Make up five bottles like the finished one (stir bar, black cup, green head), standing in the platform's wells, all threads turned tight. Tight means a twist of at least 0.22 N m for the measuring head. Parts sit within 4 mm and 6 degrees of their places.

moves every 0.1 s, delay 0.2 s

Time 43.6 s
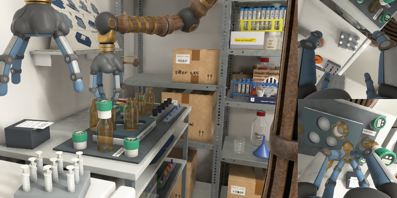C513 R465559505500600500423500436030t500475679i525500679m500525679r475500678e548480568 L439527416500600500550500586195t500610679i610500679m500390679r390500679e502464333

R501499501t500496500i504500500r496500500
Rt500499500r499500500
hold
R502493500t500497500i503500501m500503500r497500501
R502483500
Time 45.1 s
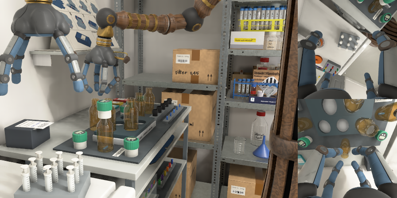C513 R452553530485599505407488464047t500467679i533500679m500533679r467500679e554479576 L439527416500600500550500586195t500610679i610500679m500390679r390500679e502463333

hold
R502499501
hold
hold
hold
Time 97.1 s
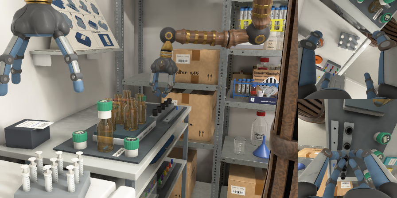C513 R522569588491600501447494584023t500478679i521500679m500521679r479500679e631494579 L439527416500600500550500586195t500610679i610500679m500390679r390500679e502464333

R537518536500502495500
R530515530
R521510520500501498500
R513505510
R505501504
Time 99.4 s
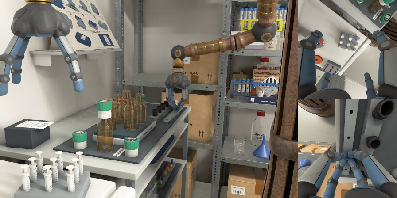C513 R543590608500600500450500587010t500485679i515500679m500515679r485500679e639491580 L439527416500600500550500586195t500610679i610500679m500390679r390500679e502464333

R501500500t500500499i493500499m500499499r501500499
R501499500t500504497i494500496m500493496r507500496
R501491499t500508495i489500492m500488492r512500492
R499481497r513500493
R494476489e499496505
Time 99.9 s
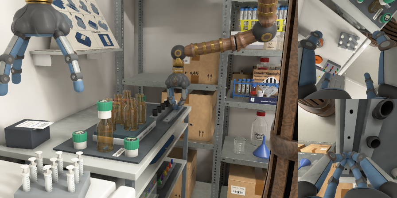C513 R543589608500600500450500587004t500488679i511499680m499512679r487500679e640491580 L439527416500600500550500586195t500610679i610500679m500390679r390500679e502464333

R488475479
R481473469t500508495i488501493m500488493r513500492
R476470463t500509495i486501492m500486492r515500491
R474469459i485501491m500485491
R474471458500499501500t500509495r515500491
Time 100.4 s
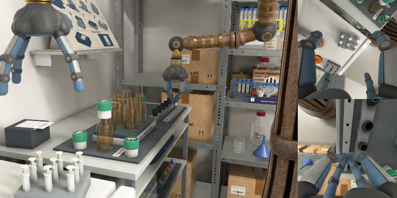C513 R536575598500600500450499587002t500489678i511500679m500512679r488500679e637491581 L440527416500600500550500586195t500610679i610500679m500390679r390500679e502464333

R473473459500498502500
R472475458500498502500e474508497
R471477458500498503500e472508496
R469479457500497504500
R469481457500497504500
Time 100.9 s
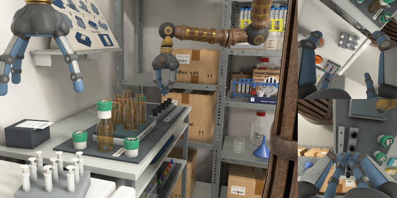C513 R522561577497600501448498586002t500490678i511500679m500512678r488500679e628495579 L439527416500600500550500586195t500610679i610500679m500390679r390500679e502464333

R468484456500497505500
R468485457501496505500
R468486457501496505500
R468488456501496506500e467506487
R468489456501496506500e467504488
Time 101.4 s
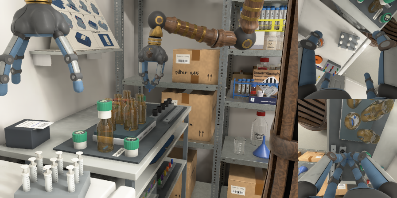C513 R502551551489599501443493582002t500490678i511500679m500512678r488500679e608501571 L439527416500600500550500586195t500610679i610500679m500390679r390500679e502464333

R467491456501496506500e466503487
R467493456501496507500e466501487
R467495456501495507500e467500487
R467498456502495507500e466498487
R469501458502496507500e467496488
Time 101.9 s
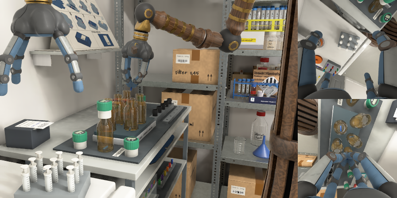C513 R485546529481598502439486578002t500490678i511500679m500512678r488500679e593502565 L439527416500600500550500586195t500610679i610500679m500390679r390500679e502464333

R472502462501496507500e470496490
R478502471500497505500e477496492
R486502482500498504500e485497495
R494501492
R499500498500499502500
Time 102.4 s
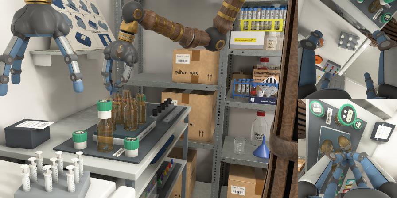C513 R468547507472596503435478573002t500490678i511500679m500512678r488500679e575501558 L439527416500600500550500586195t500610679i610500679m500390679r390500679e502464333

hold
R501499501
hold
hold
hold
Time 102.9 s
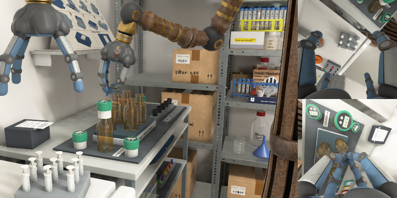C513 R466547505469595503434476572002t500490678i511500679m500512678r488500679e574500558 L439527416500600500550500586195t500610679i610500679m500390679r390500679e502464333

hold
hold
hold
R502499501
R503499501
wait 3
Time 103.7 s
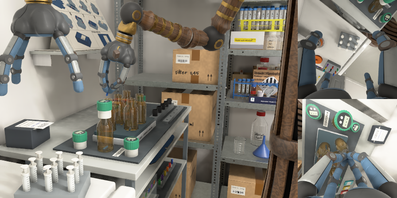C513 R466547505469595503434476572002t500490678i511500679m500512678r488500679e574500558 L439527416500600500550500586195t500610679i610500679m500390679r390500679e502464333

R502507501t500505498i492500496m500493496r508500496
R502513501t500501500i499500500m500499500r501500500
R502511501t500499500i501500500m500501500r499500500
R501506501t500498499i501500499m500501499r499500499
Rt500498499i502500499m500502499r498500499
Rt500497499i503500499m500503499r497500499
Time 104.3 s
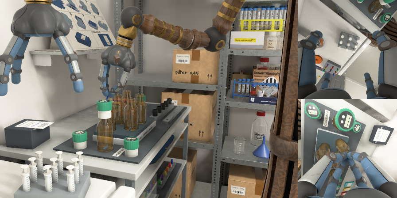C513 R467551505469595503434476572006t500488679i512500680m500513679r487500680e576501557 L439527416500600500550500586195t500610679i610500679m500390679r390500679e502464333

Rt500495500i506500500m500505500r495500500
Rm500504500r496500500
Rt500497501m500502501
R502499501t500497501i503500501m500502501r498500501
R504495503t500492500i507500500m500507500r493500500
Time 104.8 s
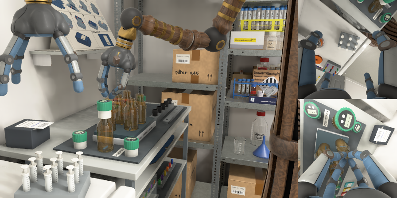C513 R466552505469595503434476572015t500483678i517500678m500518678r482500678e576501557 L439527416500600500550500586195t500610679i610500679m500390679r390500679e502464333

R506489506500500499500t500489500i511500500m500511500r489500500
R511488515500500497500t500491500r490500500e501496509
R517490525499500495500e508497513
R524493536499500494500e516498516
R529495544500500493500e520498518
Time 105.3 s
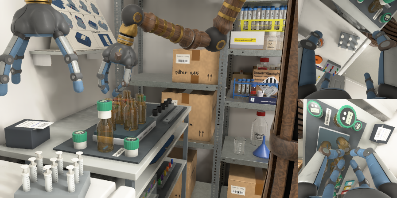C513 R470548510472596503434478571037t500471679i528500679m500528679r472500679e579501560 L439527416500600500550500586195t500610679i610500679m500390679r390500679e502464333

R531499548500499492500e522498518
R531503548499499492500e523497517
R530507548499500493500e524496517
R530511547500500493500e525495517
R530515547500500494500e525495516
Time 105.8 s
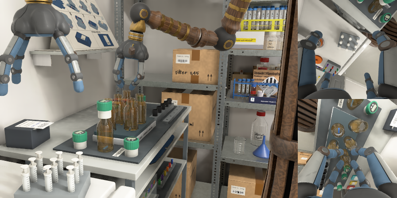C513 R485547533484599501431488571039t500470679i530500679m500529679r470500679e594500569 L439527416500600500550500586195t500610679i610500679m500390679r390500679e502464333

R529517546500500495500e525494515
R529519545500500495500e524494514
R530520544500500495500e524493513
R530523542500500496500e523493511
R529525540500500496500
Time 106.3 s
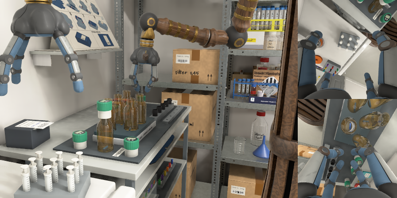C513 R500557558493600501430494571039t500470679i530500679m500529679r470500679e609497577 L439527416500600500550500586195t500610679i610500679m500390679r390500679e502464333

R528526539500500496500
R526525535499500497500
R520520527
R514513518500500499500
R509507509
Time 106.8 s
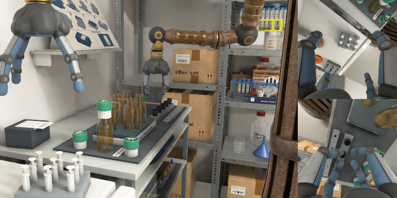C513 R515571579499600500429499571039t500470679i530500679m500529679r470500679e621494580 L439527416500600500550500586195t500610679i610500679m500390679r390500679e502464333

hold
R501500501
hold
hold
R502499500
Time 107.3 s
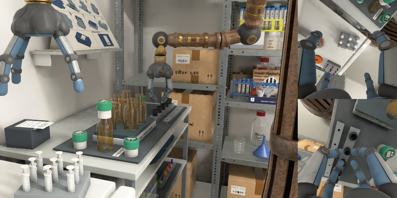C513 R517573583500600500429500571039t500470679i530500679m500529679r470500679e622494581 L439527416500600500550500586195t500610679i610500679m500390679r390500679e502464333

hold
hold
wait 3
R500500500
hold
hold
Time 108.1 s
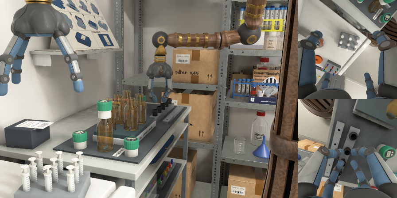C513 R517573583500600500429500571039t500470679i530500679m500529679r470500679e622494581 L439527416500600500550500586195t500610679i610500679m500390679r390500679e502464333

hold
R502510499
R502520499t500503500i497500500m500497500r503500500
R502523500t500509500i492500500m500492500r508500500e496502498
R501519501t500512500i488500500m500488500r512500500
R501511501t500511500i488500500m500488500r512500500
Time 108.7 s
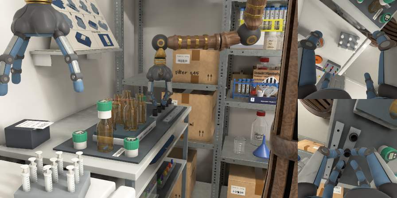C513 R517579582500600500429500571036t500472679i528500679m500528679r471500679e621495580 L439527416500600500550500586195t500610679i610500679m500390679r390500679e502464333

Rt500503499i495500498m500495498r506500498
R502501500t500505496i493500495m501493495r507500495
hold
Ri494500496m500493496
Rt500504498r506500497
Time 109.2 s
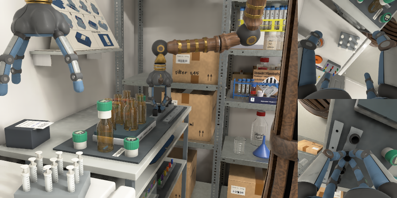C513 R518583582500600500429500571020t500480679i520500679m500521679r480500679e621495579 L439527416500600500550500586195t500610679i610500679m500390679r390500679e502464333

R501498500
R501489500
R501478499500499500500
R501470495500497500500t500506497i493500497m500492496r507500496
R500466488500493500500i492500497m500491496r509500496
R497462478500488500500t500507496i491500496m500490495r509500495
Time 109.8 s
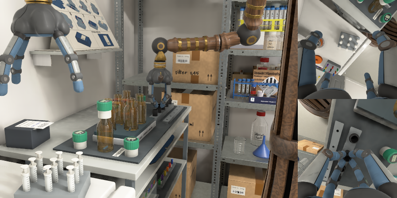C513 R517577582500600500428500570020t500480678i520500678m500520678r480500678e622494581 L439527416500600500550500586195t500610679i610500679m500390679r390500679e502464333

R494460470500484500500
R491461464500481499500e481490516
R489463460500479499500
R486466458500478500500
R484470456499478500500
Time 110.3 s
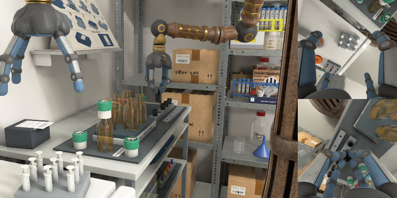C513 R514556567500600501412499548020t500481678i520500678m500520678r480500678e615490588 L439527416500600500550500586195t500610679i610500679m500390679r390500679e502464333

R482474454499477500500
R481477453499477500500t500507496i490500494m500489494r510500495
R480480453500478500500t500508496i489500494m500487494r511500495e451492501
R479483453500479500500t500509496i488500494m500486493r512500494e449491498
R477489452499482500500e450493490
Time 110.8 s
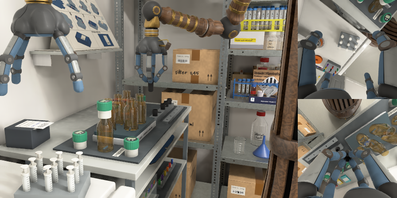C513 R504541542500600501400500507019t500481678i519500678m500520678r480500678e593486590 L439527416500600500550500586195t500610679i610500679m500390679r390500679e502464333

R477495451499485500500e452494486
R478501454499489501500e450485491
R480505459499493501500e456486490
R484506470499497501500e470495487
R490506481499499501500
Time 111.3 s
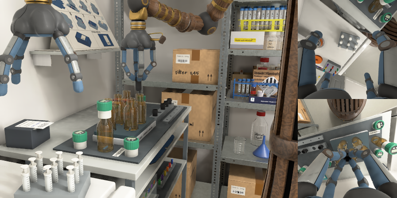C513 R491538516501600501402501478019t500481678i519500678m499520678r480500678e566480584 L439527416500600500550500586195t500610679i610500679m500390679r390500679e502463333

R496504492
R500501498
hold
hold
hold
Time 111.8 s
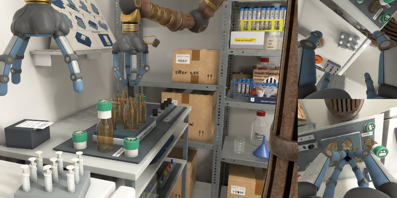C513 R487541508500600500403500476019t500481678i519500678m499520678r480500678e561481581 L439527416500600500550500586195t500610679i610500679m500390679r390500679e502464333

hold
R502507500
R502515500
R502520501
R502521501t500507496i491499496m500490495r509500496
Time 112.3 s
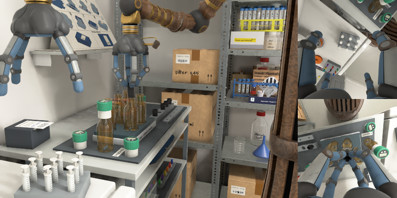C513 R487544508500600500403500476019t500481678i519500678m499520678r480500678e562482580 L439527416500600500550500586195t500610679i610500679m500390679r390500679e502464333

R502519500t500502499i497500499m500496499r503500499
R501515501t500499500i501500500m500501500r499500500
R501509501t500499500i501500500m500501500r499500500
R501505500t500498499i502500499m500502499r498500499
Rt500498499i502500499m500502499r498500499
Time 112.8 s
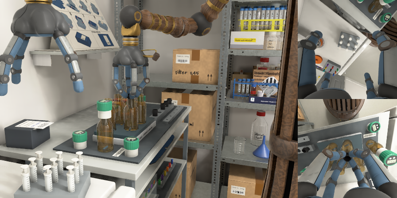C513 R487553509500600500403500476022t500479679i521500679m499521679r479500679e564484578 L439527416500600500550500586195t500610679i610500679m500390679r390500679e502464333

Rt500494500i505500500m500505500r495500500
Rt500494501i506500501m500506501r494500501
Rt500496501i504500501m500504501r496500501
R502497501t500497500i504500500m500503500r497500500
R503490502t500497500i503500500m500503500r497500500e496494504
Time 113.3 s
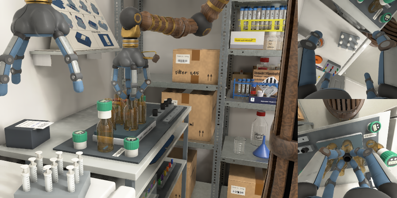C513 R487554508500600500403500476034t500473679i526500679m499527679r473500679e565485578 L439527416500600500550500586195t500610679i610500679m500390679r390500679e502464333

R504483504
R509482513500499500500
R515486524500498500500
R521491537500497500500
R526497545500496500500e534490529
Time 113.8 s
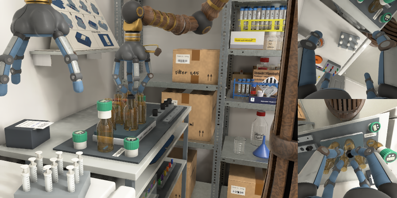C513 R489547512500600500403500475040t500470679i529500679m499530679r470500679e565482582 L439527416500600500550500586195t500610679i610500679m500390679r390500679e502464333

R527505549500496500500e537488529
R525513549500495499500e537489526
R523519548500495499500e535490521
R521523547500496499500e533490518
R519528545501496499500
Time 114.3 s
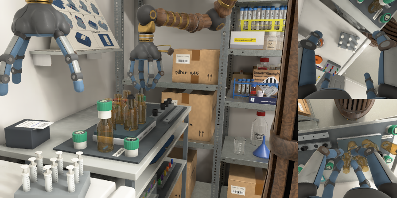C513 R502550537499600500406499467040t500470679i529500679m499530679r470500679e585478596 L440527416500600500550500586195t500610679i610500679m500390679r390500679e502464333

R517531543501497500500
R514533540500498500500
R512533535500498500500
R509526526
R506516517500499500500
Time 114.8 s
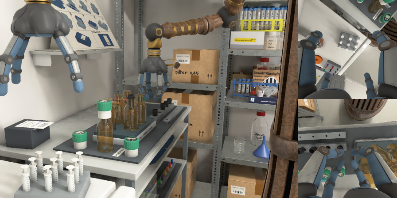C513 R511569562500600500408500461040t500470679i529500679m499530679r470500679e603474604 L439527416500600500550500586195t500610679i610500679m500390679r390500679e502464333

R504507508
R502502503
hold
hold
hold
R502510500
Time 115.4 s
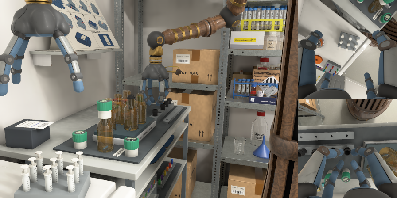C513 R512573567500600500408500460040t500470679i529500679m499530679r470500679e605474604 L439527416500600500550500586195t500610679i610500679m500390679r390500679e502464333

R502520500t500503500i498500500m501497500r502500500
R501523500t500508500i492500500m501491500r508500500
R501519500t500512500i489500500m500488500r511500500
R501511500t500512500i488500500m500488500r512500500
Rt500502499i497500499m500496498r503500499
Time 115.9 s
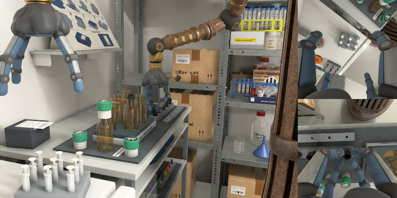C513 R512581567500600500408500460030t500475679i525500679m500525679r474500679e605476602 L439527416500600500550500586195t500610679i610500679m500390679r390500679e502464333

R502501500t500504496i494501495m500492494r506500495
Ri493501495
Rt500505497i492501496r507500496
Rm500492496
R501498500
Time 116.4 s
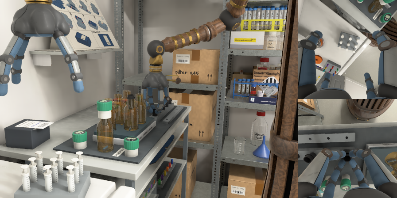C513 R512583567500600500408500460022t500479678i521499678m500521678r479500678e605477601 L439527416500600500550500586195t500610679i610500679m500390679r390500679e502464333

R501489500
R501476499e499490508
R499464496t500506497i491501495m500490495r508500496e497487511
R496455491t500507496i490501494m500489494r509500495e494487510
R492451483t500508496i489501494m500488494r510500495e488489508
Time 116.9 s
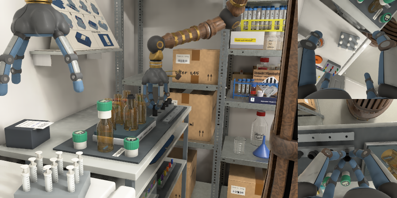C513 R512574566500600500408500460021t500479678i520499678m500521678r479500678e605474604 L439527416500600500550500586195t500610679i610500679m500390679r390500679e502464333

R489449478t500508496i488501494m500487494r512500495
R487452471
R486455466
R484460460
R483467457
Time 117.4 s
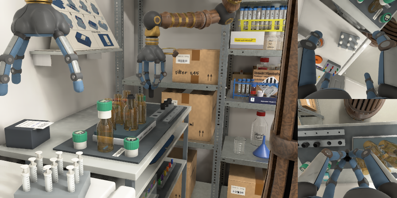C513 R505548553500600500408500461020t500480678i520499678m501520678r480500678e595470606 L439527416500600500550500586195t500610679i610500679m500390679r390500679e502464333

R483479457m499487493r511499494
R483491460e462504484
R487502469
R491507481
R496506491
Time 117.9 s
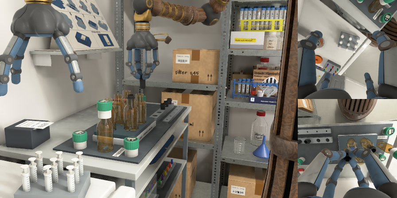C513 R496539532501600500408501460020t500480678i520499678m501520678r480500678e576472598 L439527416500600500550500586195t500610679i610500679m500390679r390500679e502463333

R500502497
hold
R502500500
hold
Ri487502493r511498494
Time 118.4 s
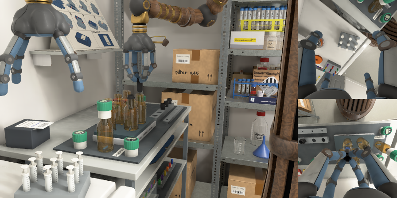C513 R495541529500600500408500460020t500480678i520499678m501520678r480500678e575473596 L439527416500600500550500586195t500610679i610500679m500390679r390500679e502464333

hold
hold
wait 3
R502499501
hold
hold
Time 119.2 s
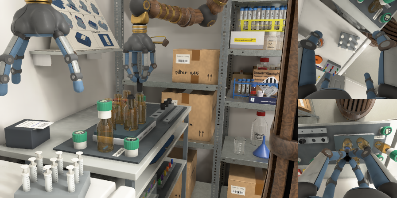C513 R495541530500600500408500460020t500480678i520499678m500520678r480500678e575473596 L439527416500600500550500586195t500610679i610500679m500390679r390500679e502464333

hold
R502507500
R501515500
R501520500
R501521501t500506497i491502495m500490495r508498495
R502519501t500502499i497501499m500497499r503499499
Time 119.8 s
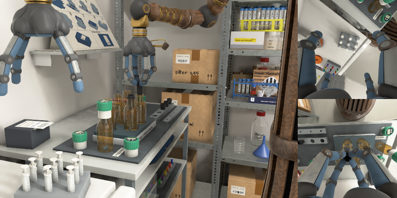C513 R495545529500600500408500460020t500480678i520499678m500520678r480500678e575474596 L439527416500600500550500586195t500610679i610500679m500390679r390500679e502464333

R502515500t500499500i501500500m500501500r499500500
R502509500t500499500i501500500m500501500r499500500
R502504501t500498500i502500500m500502500r498500500
R501502501t500498500i502500500m500502500r498500500
Rt500497500i503500500m500503500r497500500
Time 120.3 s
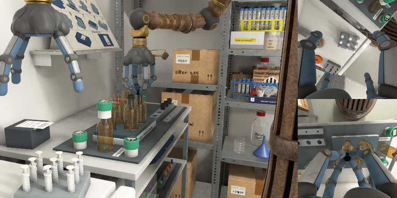C513 R495553529500600500408500460024t500478678i522499678m500522679r478500678e577477594 L439527416500600500550500586195t500610679i610500679m500390679r390500679e502464333

Rm500503500
hold
R502497501t500497500i503500500m500503500r497500500
R503489502t500496500i505501500m500505500r495500500
R504482505t500496501r496500501
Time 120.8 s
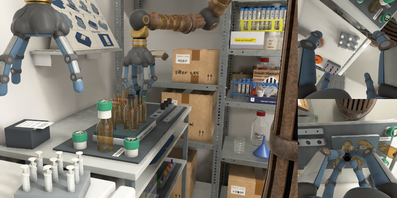C513 R495554530500600500408500460031t500475678i525499678m500525679r475500678e577477594 L439527416500600500550500586195t500610679i610500679m500390679r390500679e502464333

R508482517500504500500i503501501r497500501e509491512
R514487531500509500500
R520497543500519500500
R523507551500529500500
R524516553500533500500
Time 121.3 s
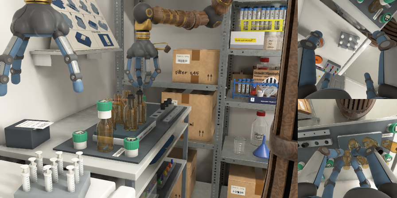C513 R500547542500600500403500475039t500471679i530500679m500530679r471500679e587475599 L439527416500600500550500586195t500610679i610500679m500390679r390500679e502463333

R524521552500534500500e545513495
R523524551501533500500e540511493
R522525551501531499500e536510491
R522525551500528500500e532509490
R523525550500525500500
